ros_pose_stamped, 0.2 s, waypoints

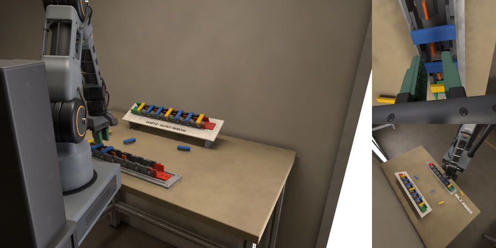R 397 60 84, 5 -4 -100, -93 37 -6, 23. Base. Camera -518 -398 489, 94 13 -33, 15 -99 3
pose: {position: {x: 0.3969, y: 0.0600, z: 0.0837}, orientation: {x: -0.559, y: 0.828, z: -0.029, w: 0.012}}
gripper: {position: 0.0227}
base: {forward: 0.0000, left: 0.0000, turn_left: 0.000}

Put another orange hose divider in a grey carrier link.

pose: {position: {x: 0.4390, y: 0.1728, z: 0.0836}, orientation: {x: -0.558, y: 0.829, z: -0.034, w: 0.017}}
base: {forward: -0.0003, left: 0.0000, turn_left: 0.000}
